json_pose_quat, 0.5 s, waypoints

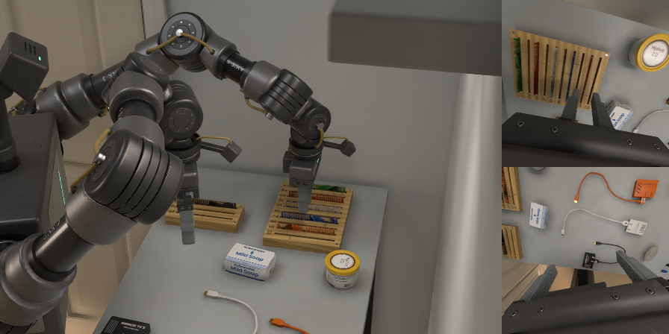R 365 -130 1139, 0 0 -100, 0 -100 0, 110. L 618 117 961, -1 1 -100, -36 -93 0, 24. Base. Camera 348 -1279 1992, 9 83 -55, 99 -13 -3
{"right": {"position": [0.365, -0.130, 1.139], "rotation": [0.001, -1.000, 0.000, -0.001], "gripper": 0.110}, "left": {"position": [0.618, 0.117, 0.961], "rotation": [0.002, -0.983, 0.183, 0.003], "gripper": 0.024}, "base": [0.000, 0.000, 0.000]}

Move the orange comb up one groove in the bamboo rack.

{"left": {"position": [0.620, 0.115, 0.899], "rotation": [-0.001, -0.983, 0.183, -0.002]}}
